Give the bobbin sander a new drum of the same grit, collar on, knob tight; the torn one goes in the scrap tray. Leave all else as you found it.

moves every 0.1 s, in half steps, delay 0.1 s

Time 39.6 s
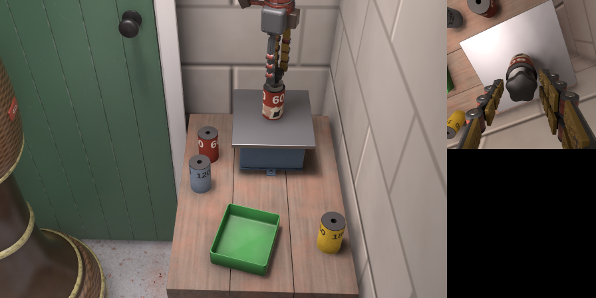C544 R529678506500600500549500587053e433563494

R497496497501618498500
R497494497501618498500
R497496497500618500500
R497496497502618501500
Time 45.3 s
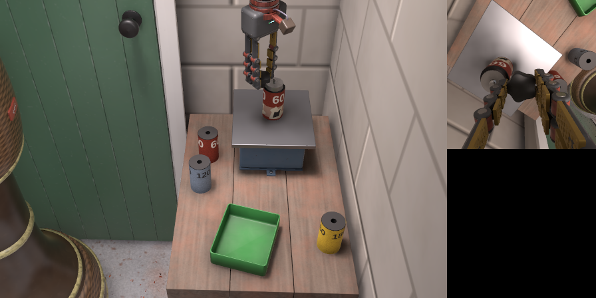C544 R519676495500600500419500441038e429552488

R471594469
R480594480
R489580491
R494564495
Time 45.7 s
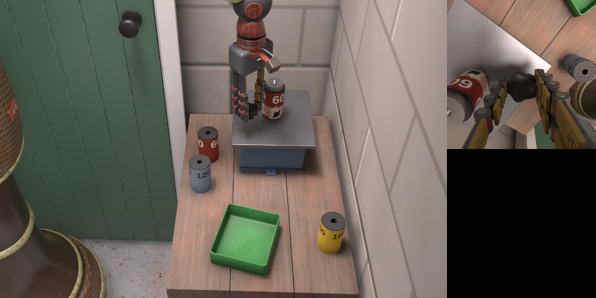C544 R513695488499600500419500441038e431559485

R498538499
R496524499
hold
hold
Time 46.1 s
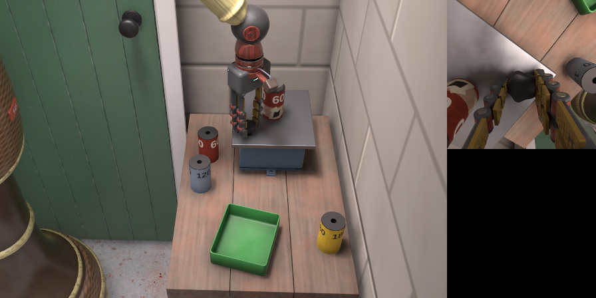C544 R513706488500600500419500441038e433567485

hold
hold
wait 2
R498498499500500500522
hold
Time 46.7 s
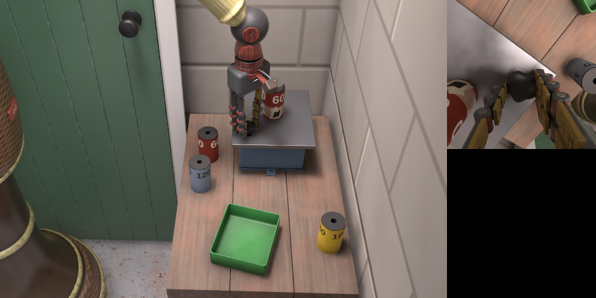C544 R513706488500600500419500441038e433567485

hold
hold
hold
hold
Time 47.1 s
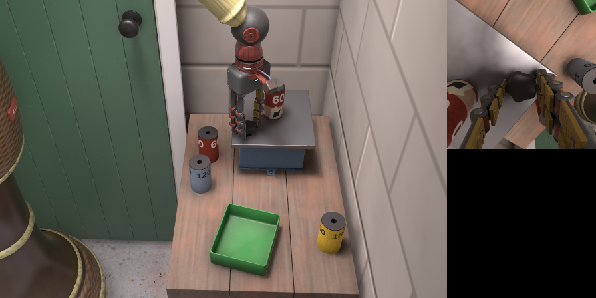C544 R513707488500600500419500441049e433567485

hold
hold
R497480500
R497452500
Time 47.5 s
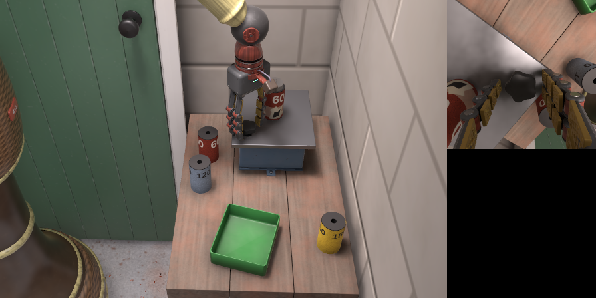C544 R513706488500600500419500441061e433567485

R500420500
R498396499
R506388508
R520392523
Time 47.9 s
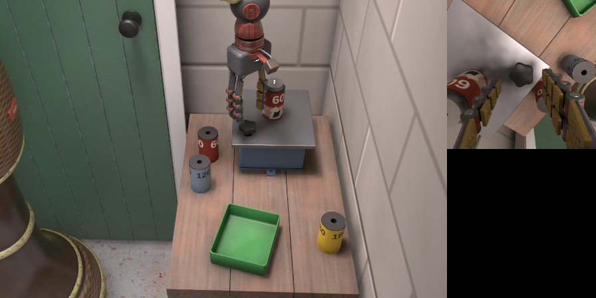C544 R513690488500600500419500441061e430557485

R540412546
R558434564
R563468568
R557500563
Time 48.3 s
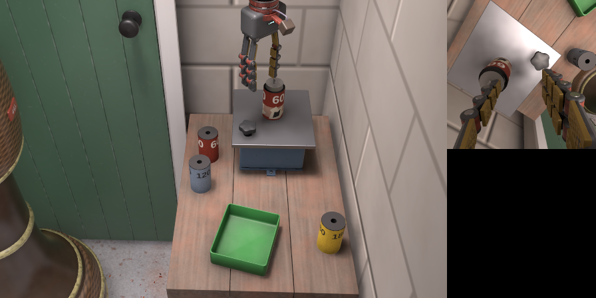C544 R522674498500600500419500441061e429552489

R537526543
R517542520
R502542501
R497534497
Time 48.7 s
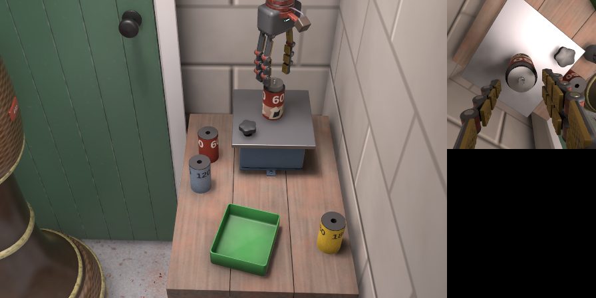C544 R530680506499600500419499441061e434565494

R497520497
hold
hold
hold
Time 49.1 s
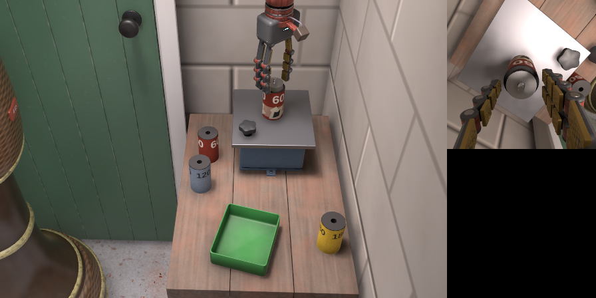C544 R530684506500600500419500441061e435568494

hold
R497498497501500498471
hold
R495496496500500500500
hold
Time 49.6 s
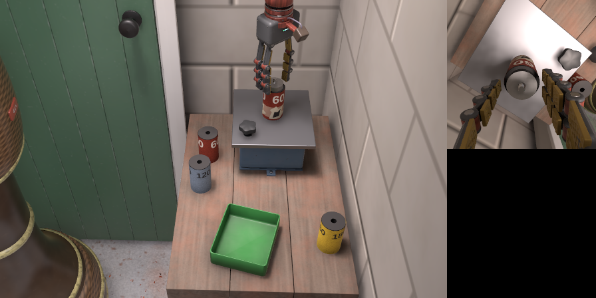C544 R530685506500600500419500441059e435568494

hold
hold
hold
hold
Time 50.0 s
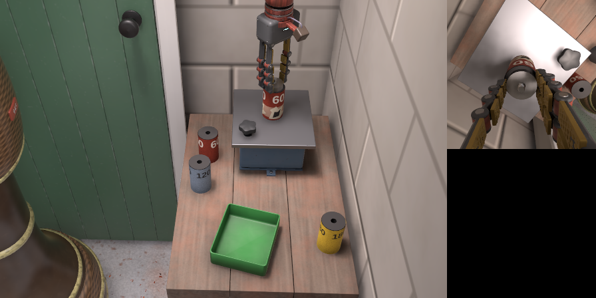C544 R530685506500600500419500441042e435568494

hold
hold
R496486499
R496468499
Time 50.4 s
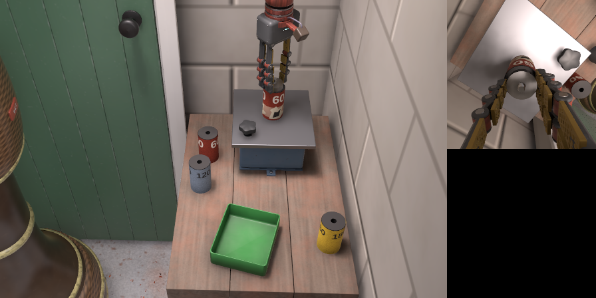C544 R530685506500600500419500441042e435568494

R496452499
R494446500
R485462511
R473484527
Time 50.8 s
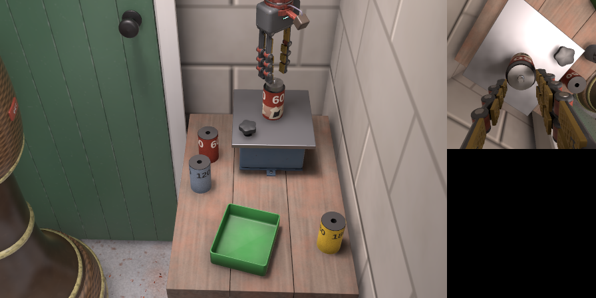C544 R529676506500600500419500441043e433563494

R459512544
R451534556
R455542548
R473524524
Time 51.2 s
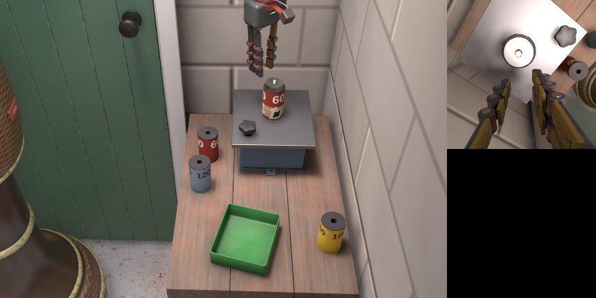C544 R521680516500600500419500441032e430558498

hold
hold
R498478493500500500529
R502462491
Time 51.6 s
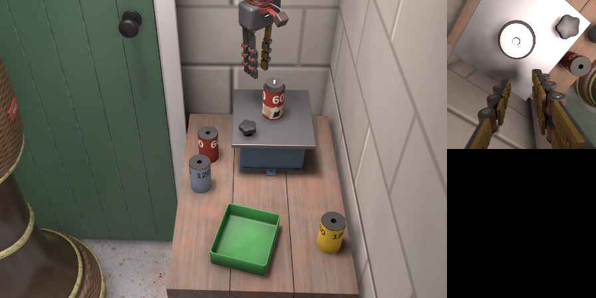C544 R520682517500600500419500441032e430558500

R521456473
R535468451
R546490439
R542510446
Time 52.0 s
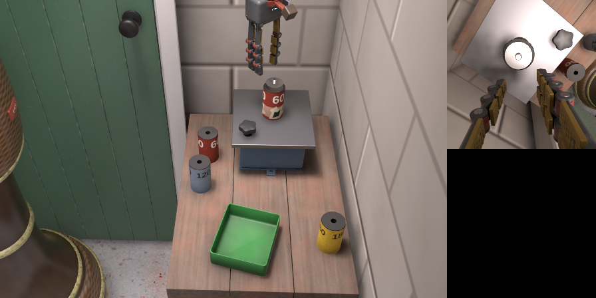C544 R525675511500600500419500441049e430557497

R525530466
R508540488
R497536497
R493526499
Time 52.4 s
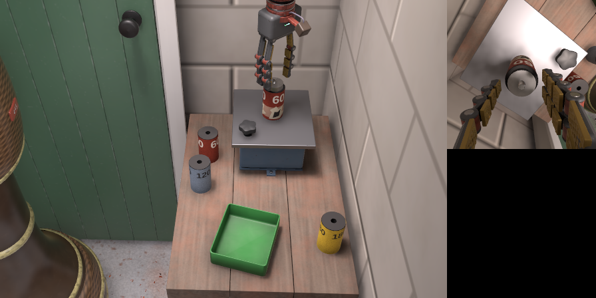C544 R530683505499600500419499441061e434566494

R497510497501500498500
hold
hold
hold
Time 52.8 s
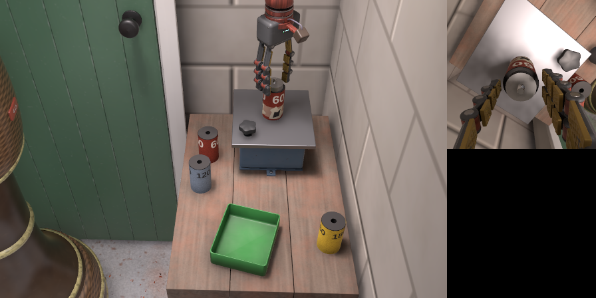C544 R530685505500600500419500441061e435569494

R496496499500500500471
hold
hold
hold
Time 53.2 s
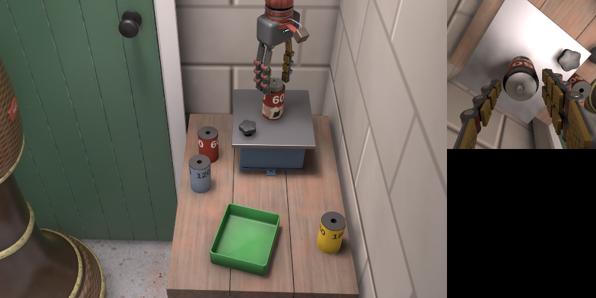C544 R530685505500600500419500441059e435569494

hold
hold
hold
hold
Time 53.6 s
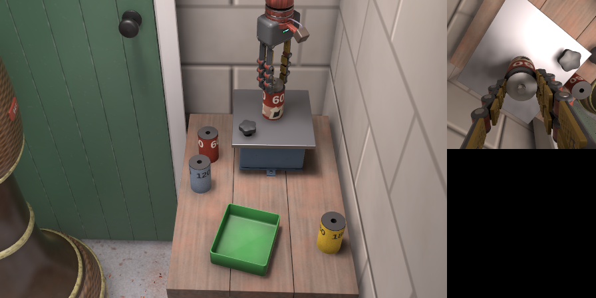C544 R530685505500600500419500441043e435569494

R497494497
R497476497
R496456499
R496442499
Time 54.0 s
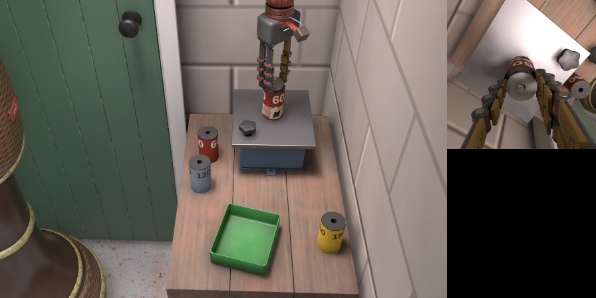C544 R530683505500600500419500441042e435568494

R493446502
R483464514
R471488530
R456520547
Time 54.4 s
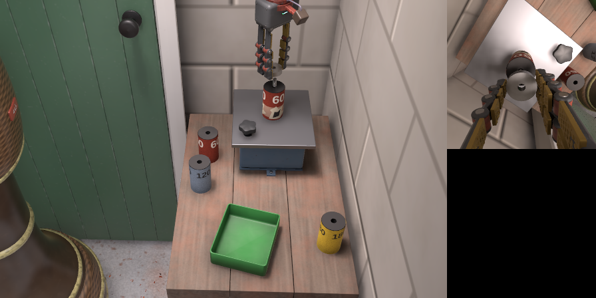C544 R528675508500600500419500441042e433561494

R448544556
R447566557
R452578551
R463590536
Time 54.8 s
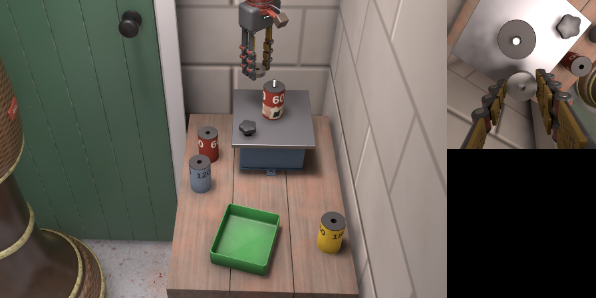C544 R519685519500600500419500441042e430559500

R473594524
R484582512
R492566503
R496542499
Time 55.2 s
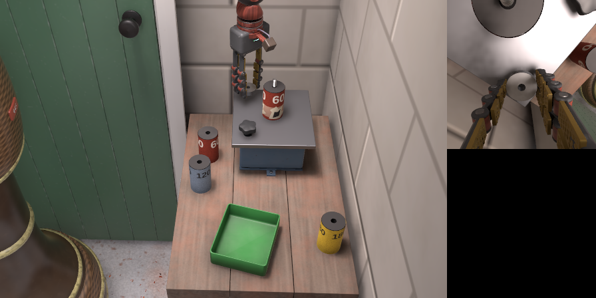C544 R514704524499600500419499441042e432569505

R497524497
R498506499
hold
hold
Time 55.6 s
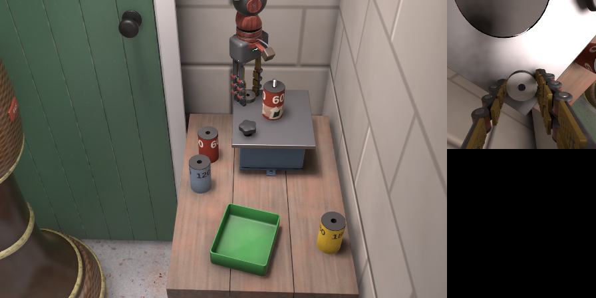C544 R514709524500600500419500441042e432574505

R498498499500500500530
hold
R496498499
hold
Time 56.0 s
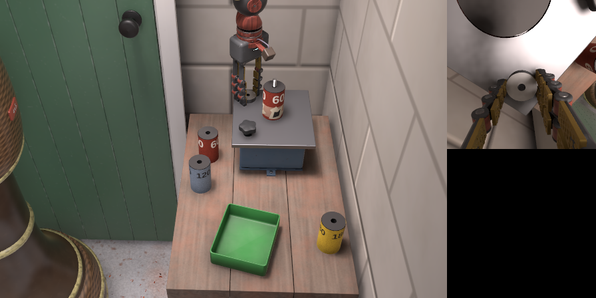C544 R514709524500600500419500441042e433575505

hold
hold
hold
hold
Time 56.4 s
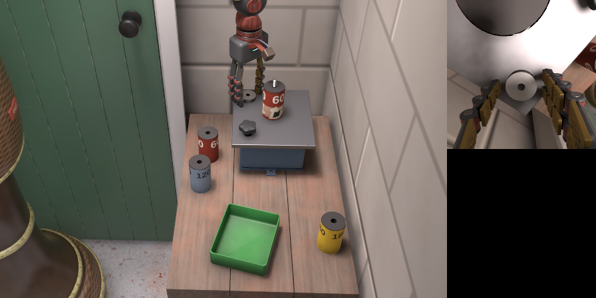C544 R514710524499600500419500441066e433575505

hold
hold
R500482497
R500454494
R509426484
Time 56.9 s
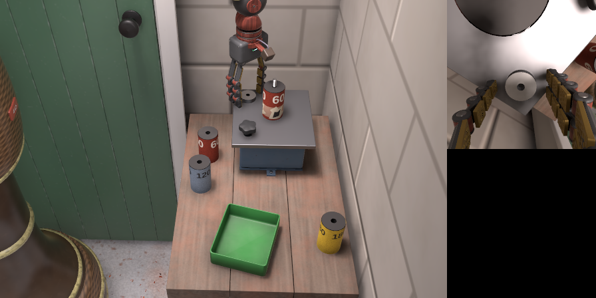C544 R514709524500600500419500441072e432574505

R523406467
R538406451
R548412439500500500500
R550428437
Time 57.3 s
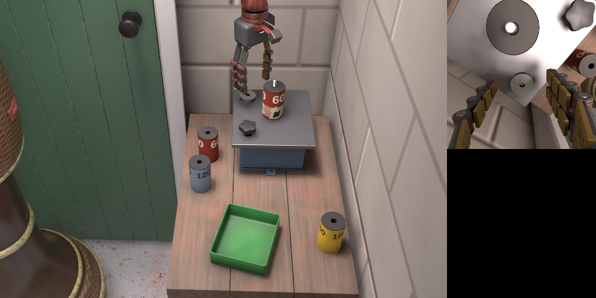C544 R519693519500600500419500441072e431565501

R548446439
R535474454
R521506470
R506534487
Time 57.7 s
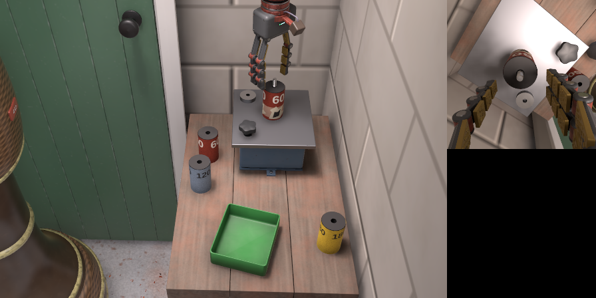C544 R528682507500600500420500441072e434565495

R500556494
R498562499
R497558497
R497538497
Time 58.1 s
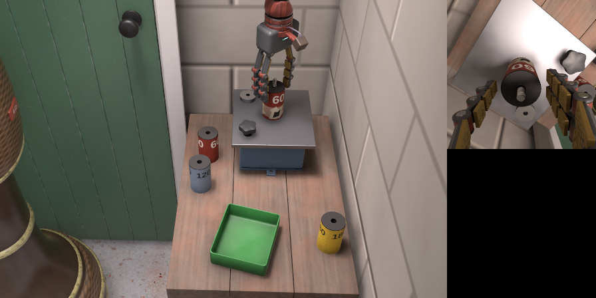C544 R530692506500600500420500441072e436574494

R497516497
hold
hold
hold
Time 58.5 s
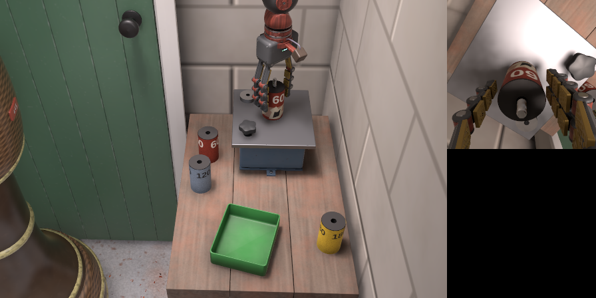C544 R530698506500600500420500441072e437578494

R497498497500500500472
hold
hold
hold
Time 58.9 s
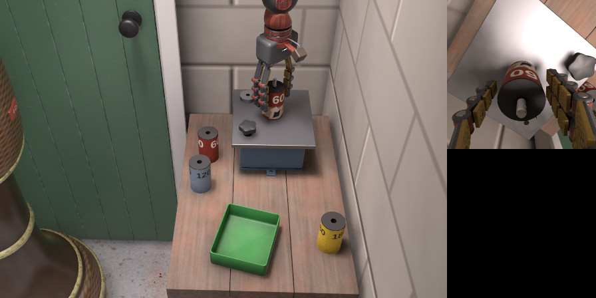C544 R530698506500600500420500441072e437578494

hold
hold
hold
hold
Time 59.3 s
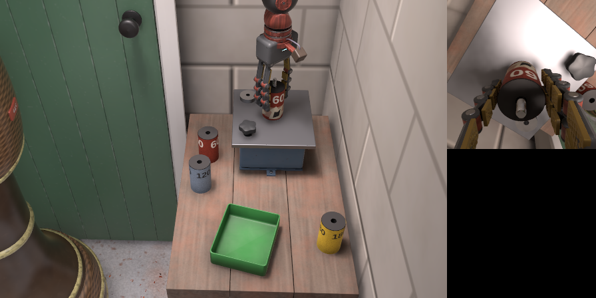C544 R530698506500600500420500441054e437578494

hold
hold
R496480499
R496454499500500500490
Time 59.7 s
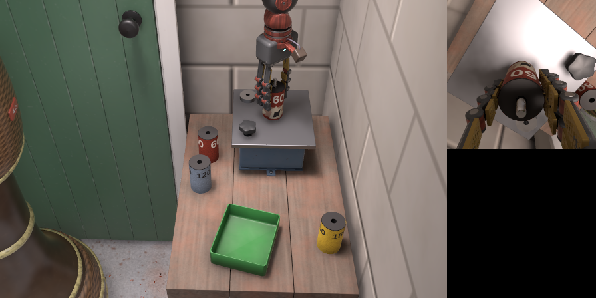C544 R530698506500600500420500441052e437578494

R497422497
R497404497
R497398497
R497402497
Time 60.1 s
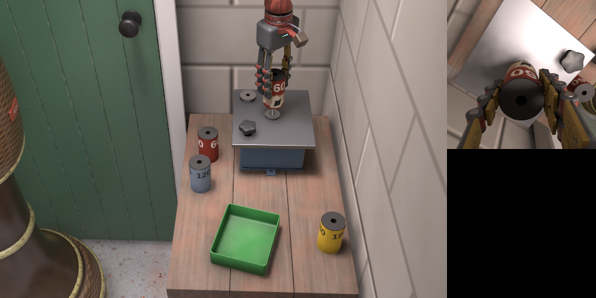C544 R530686506500600500420500441052e435568494

R497410497
R495424493
R490452478
R487478454
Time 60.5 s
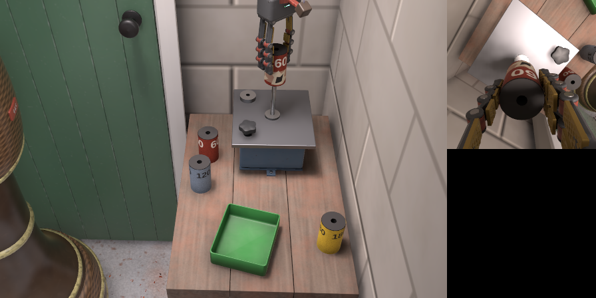C544 R530669505500600500420500441051e432558494

R482506426
R477524405
R473538394
R472544393
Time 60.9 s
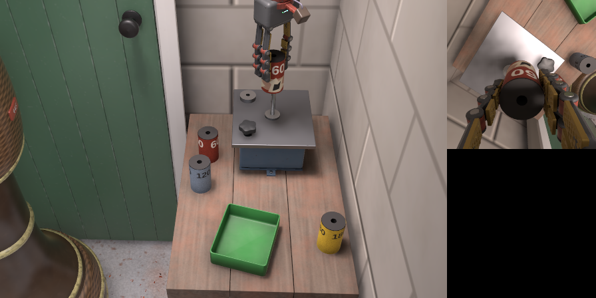C544 R527669493500600500420500441051e430554487

R473546394
R472550396
R473552397
R473556397
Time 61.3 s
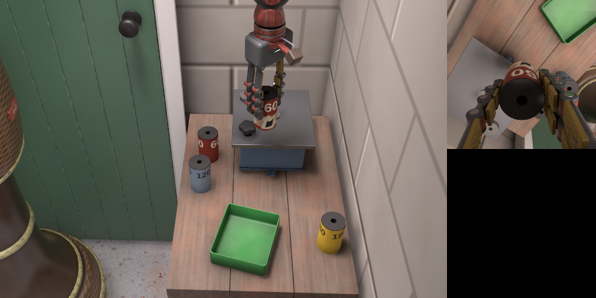C544 R521679471500600500420500441051e430555476

R475554398
R473556400
R474560403
R475560404
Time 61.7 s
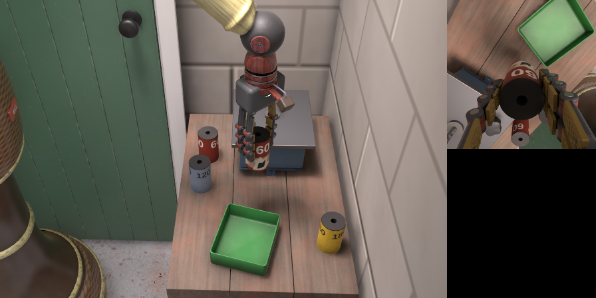C544 R516692450500600501420500441051e430561464

R476562410
R477560416
R480556435
R487546460
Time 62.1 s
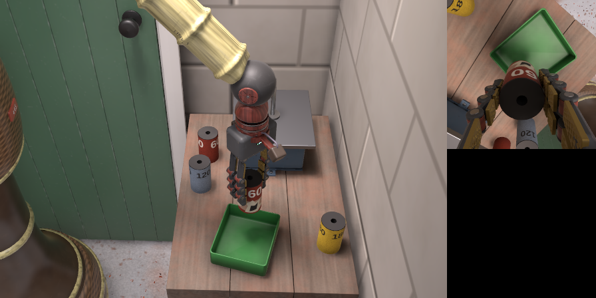C544 R511705431500600501420500441051e431570453

R493528483
R497508497
hold
R497494503
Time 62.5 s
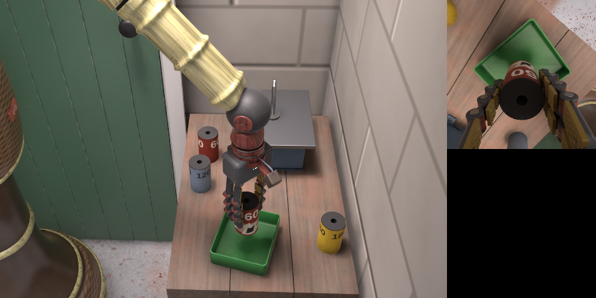C544 R510713425500600500420500441051e431576450

hold
R499510502
R499534502
R497558503
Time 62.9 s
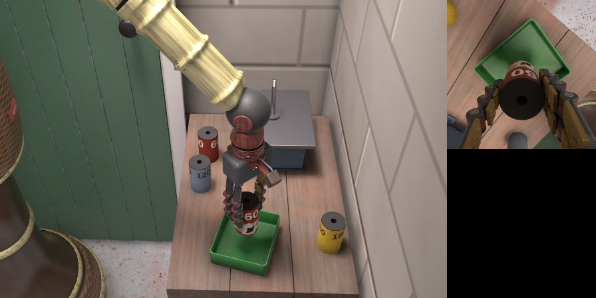C544 R510713426500600500420500441051e431577449

R497566503
R497554503
R496536502
R499514502
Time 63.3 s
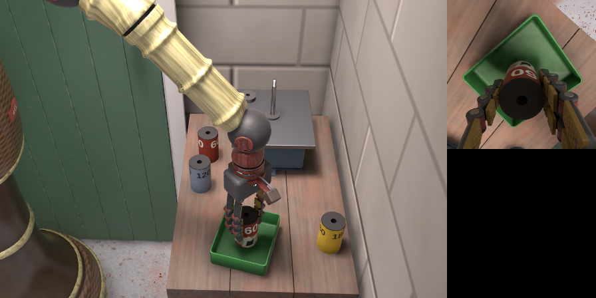C544 R510727426499600500420500441051e432589449

R496502502
hold
R496502502
hold
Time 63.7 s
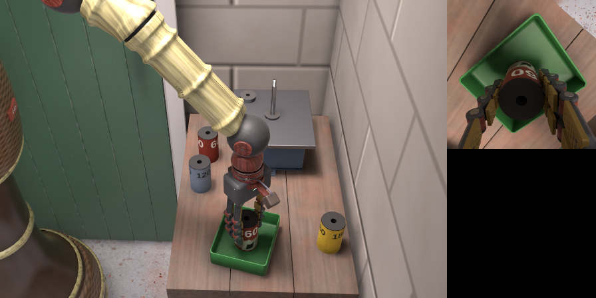C544 R510728426500600500420500441051e433591449

R499496502
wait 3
R496494502
hold
R496494502500500500500
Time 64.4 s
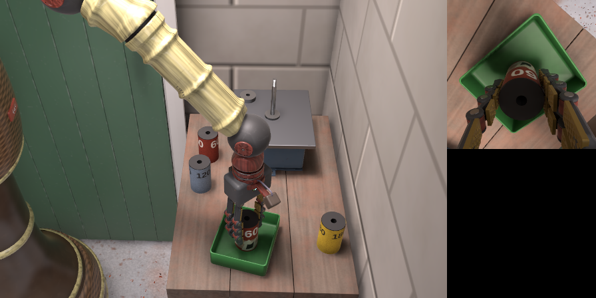C544 R510728426500600500420500441051e433591449

hold
R497496503500500500525
hold
hold
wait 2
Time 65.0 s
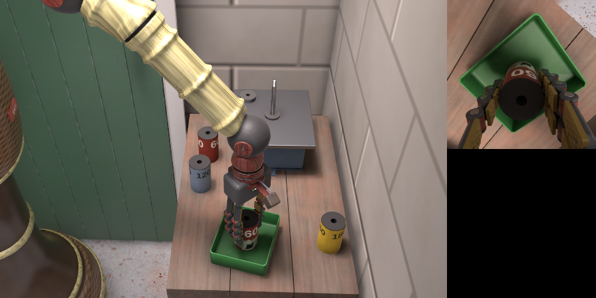C544 R510728426500600500420500441051e433591449

hold
hold
hold
R497490500
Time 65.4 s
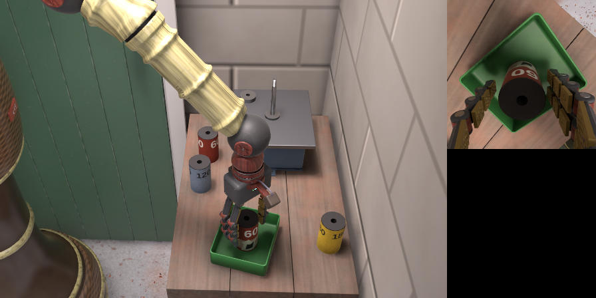C544 R510729426500600500420500441077e433591449

R497470500
R496448502
R496430502
R493428505
